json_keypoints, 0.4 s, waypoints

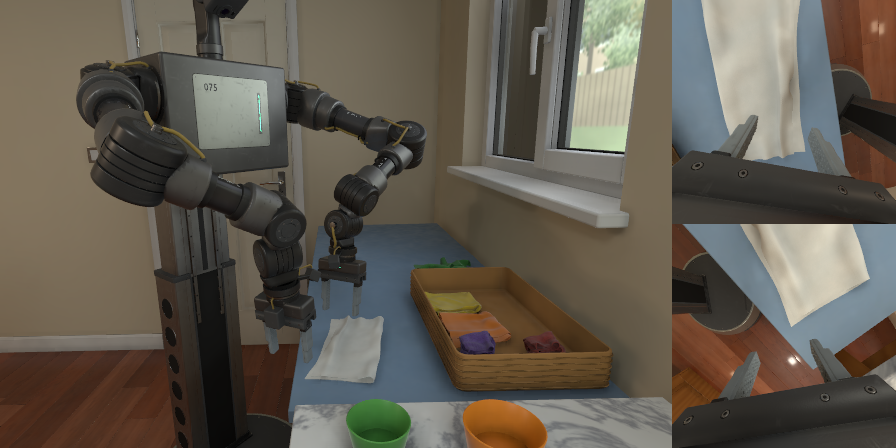R 439 -134 872, -2 11 -99, 98 22 0, 70. L 389 84 873, 2 -11 -99, -98 -22 0, 71. Base. Camera 994 -638 1299, -63 74 -22, 76 64 -2
{"right": {"points": [441.5, -147.6, 991.7, 395.1, -144.2, 872.2, 483.2, -124.7, 872.6]}, "left": {"points": [386.6, 97.9, 991.7, 345.2, 74.3, 872.7, 433.6, 93.9, 872.4]}, "base": [0.0, 0.0, 0.000]}

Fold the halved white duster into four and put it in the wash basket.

{"right": {"points": [402.0, -101.8, 996.1, 362.3, -75.1, 877.2, 449.9, -96.6, 877.3]}, "left": {"points": [449.6, 112.1, 996.5, 401.0, 103.4, 878.2, 488.7, 81.8, 878.2]}, "base": [-0.3, 0.0, 0.000]}
